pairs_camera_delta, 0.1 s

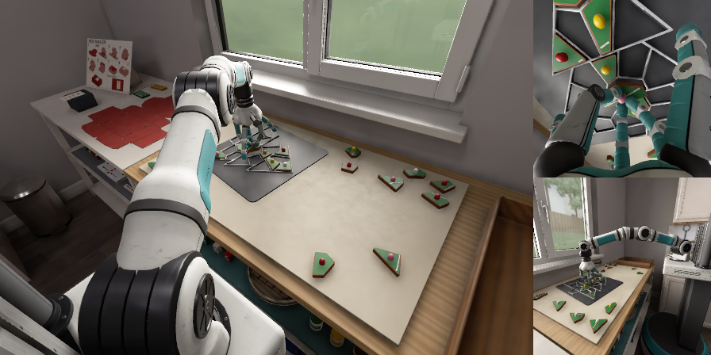R -50 -132 1029, 14 79 60, -84 -22 50, 11, tips 0 -14 147, 102 -34 138, 8 11 146, -8 10 146, -102 -33 138. Base. Camera 613, -7 -77 -63

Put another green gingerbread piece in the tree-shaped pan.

position x=-1 y=+5 z=+3 rotation rx=-0.3 ry=+0.7 rz=+0.0 grip=-11 thumb thumb_x=+0 thumb_y=+2 thumb_z=-2 index index_x=+0 index_y=+0 index_z=+0 middle middle_x=-2 middle_y=-2 middle_z=-1 ring ring_x=+2 ring_y=-3 ring_z=-1 little little_x=+1 little_y=+0 little_z=+0 | base forward=+0 left=+0 turn_left=+0.0
